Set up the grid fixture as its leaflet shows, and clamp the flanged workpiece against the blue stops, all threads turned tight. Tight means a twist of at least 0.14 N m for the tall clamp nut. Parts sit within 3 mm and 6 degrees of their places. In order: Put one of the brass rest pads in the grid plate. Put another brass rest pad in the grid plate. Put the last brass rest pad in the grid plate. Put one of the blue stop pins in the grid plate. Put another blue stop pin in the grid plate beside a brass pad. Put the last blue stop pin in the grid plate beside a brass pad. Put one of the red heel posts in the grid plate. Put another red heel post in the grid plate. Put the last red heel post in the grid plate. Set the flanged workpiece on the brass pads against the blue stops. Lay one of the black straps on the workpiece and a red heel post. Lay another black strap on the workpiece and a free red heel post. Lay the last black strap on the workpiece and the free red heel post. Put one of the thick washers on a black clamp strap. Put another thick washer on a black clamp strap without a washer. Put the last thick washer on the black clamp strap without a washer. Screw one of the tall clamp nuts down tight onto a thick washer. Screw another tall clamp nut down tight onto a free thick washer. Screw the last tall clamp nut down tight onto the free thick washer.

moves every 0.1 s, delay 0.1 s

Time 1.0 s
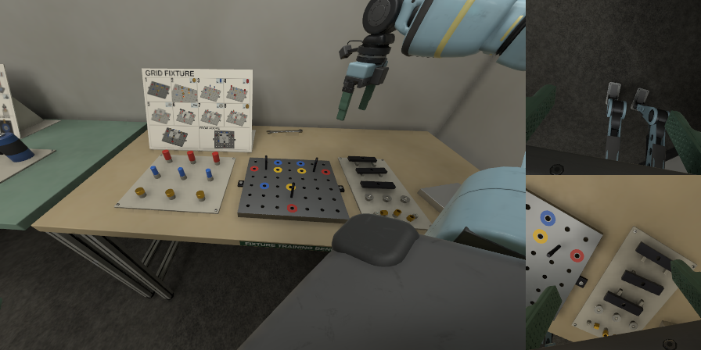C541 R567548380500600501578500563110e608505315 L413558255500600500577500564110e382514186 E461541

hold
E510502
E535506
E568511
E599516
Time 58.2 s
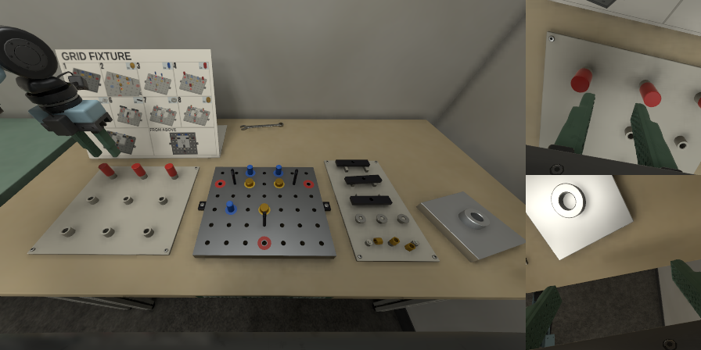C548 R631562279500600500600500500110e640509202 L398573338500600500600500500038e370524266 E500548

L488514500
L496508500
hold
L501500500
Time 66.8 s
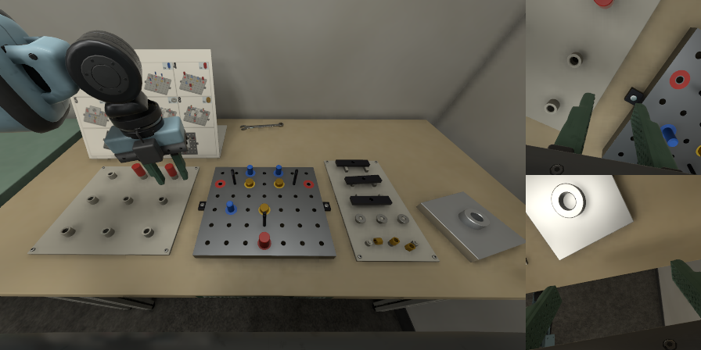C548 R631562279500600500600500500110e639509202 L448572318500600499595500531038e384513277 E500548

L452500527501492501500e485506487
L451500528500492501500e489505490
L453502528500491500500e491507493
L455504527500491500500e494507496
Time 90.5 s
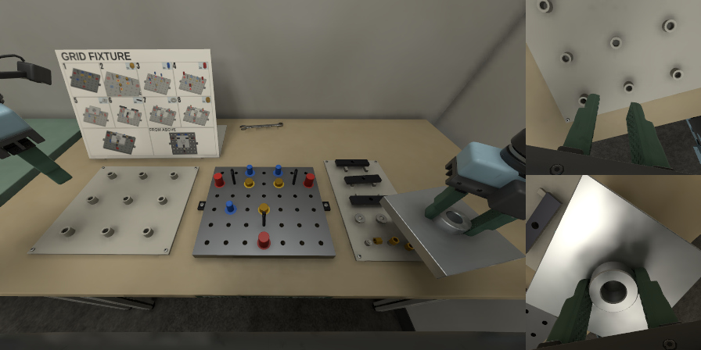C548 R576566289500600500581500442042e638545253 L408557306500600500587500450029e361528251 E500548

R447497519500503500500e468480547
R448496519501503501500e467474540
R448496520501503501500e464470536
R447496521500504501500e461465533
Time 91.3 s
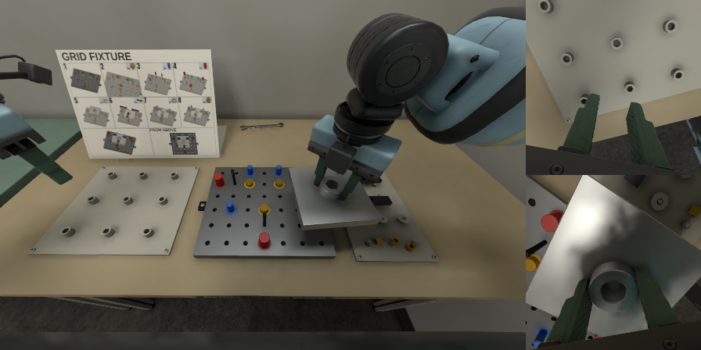C548 R531566306501600500575500434042e606527288 L408557306500600500587500450029e361528251 E500548

R447497520500503501500e450496520
R448496520500504501500e450497516
R456498517e457497511
R469502512501502501500e471498506
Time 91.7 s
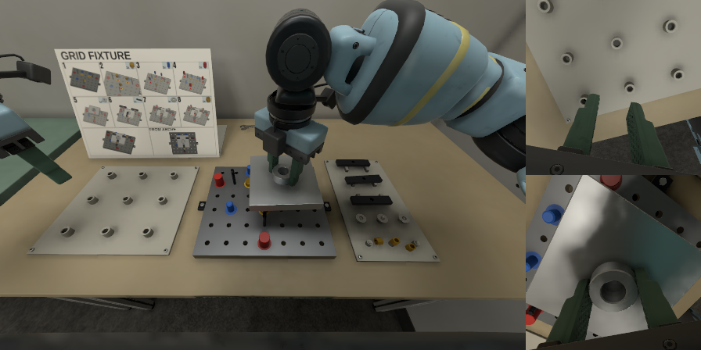C548 R509566315501600499571499430042e584525297 L408557306500600500587500450029e361528251 E500548

R483502507
R494499503
hold
hold
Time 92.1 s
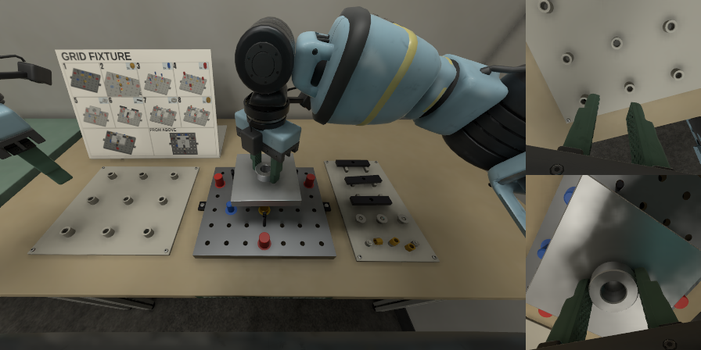C548 R502568318500600500570500429042e576525299 L408557306500600500587500450029e361528251 E500548

R500497499
R499502499
R499508500
R499515500
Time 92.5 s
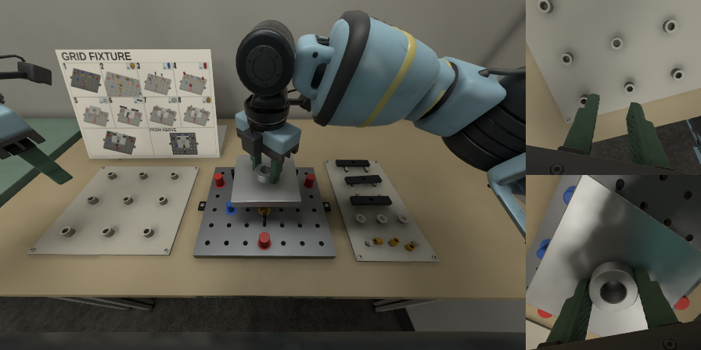C548 R502569318500600500570500429042e576526299 L408557306500600500587500450029e361528251 E500548

R499519499
R500518499
R500514499
R500509500
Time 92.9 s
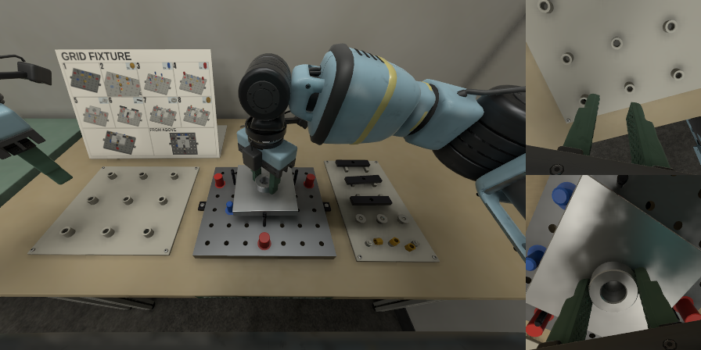C548 R502578318500600500570500429042e576531299 L408557306500600500587500450029e361528251 E500548

R500506499
hold
hold
hold
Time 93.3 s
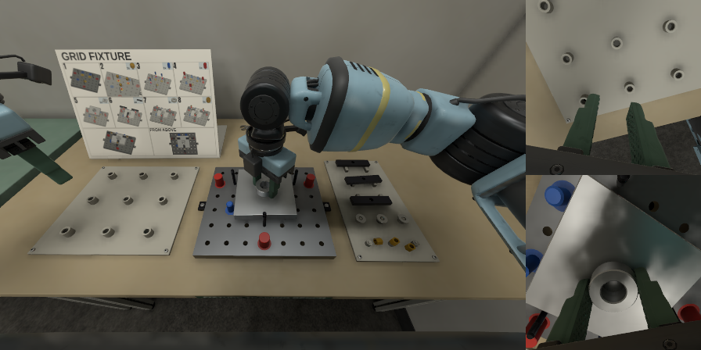C548 R502581318500600500570501429042e577533300 L408557306500600500587500450029e361528251 E500548

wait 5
R498496501
R497496502
R497496503
R498497503
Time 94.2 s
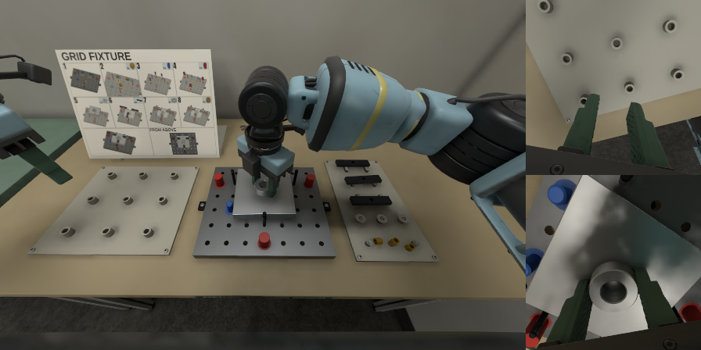C548 R501581318500600500570500429042e575533300 L408557306500600500587500450029e361528251 E500548

R499497502
hold
hold
R500499500500500500516
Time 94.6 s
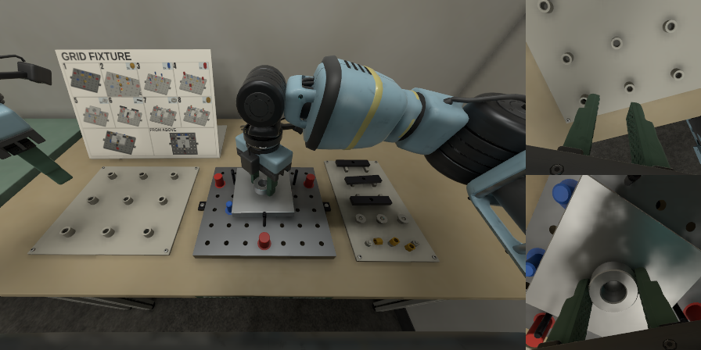C548 R501581319500600500570500429042e575533300 L408557306500600500587500450029e361528251 E500548

hold
hold
hold
R500495500500499500500
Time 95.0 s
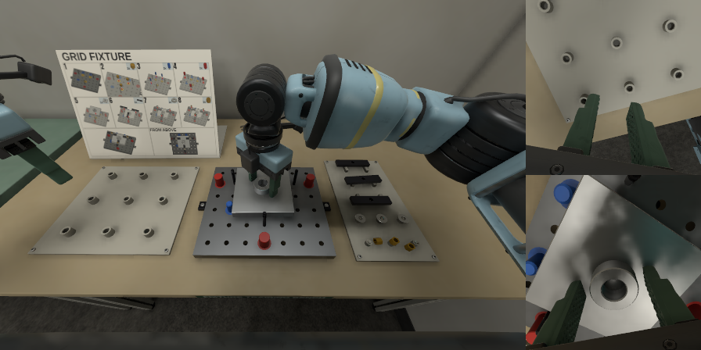C548 R500581319500600500570500429058e575533300 L408557306500600500587500450029e361528251 E500548

R500484500500496500500
R505477499500486500478e504485498
R513478499500472500500
R526485499500461500500
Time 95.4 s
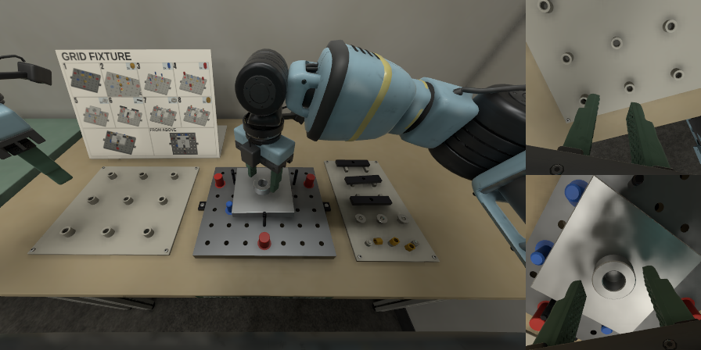C548 R501575319500600500577500436052e575530300 L408557306500600500587500450029e361528251 E500548

R540493497499457500500
R550499497499456500500
R553500497500455500500e548505484
R552500496500455500500
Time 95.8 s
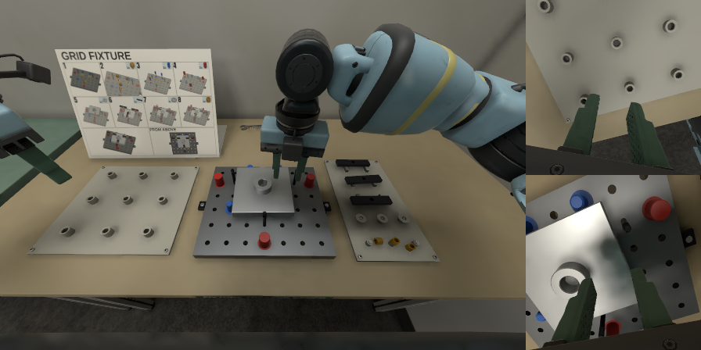C548 R517571318500600500600500491036e590530296 L408557306500600500587500450029e361528251 E500548

R551500496500456500500
R552501497500456500500
R553500497500455500500
R553499496500455499500e537504472
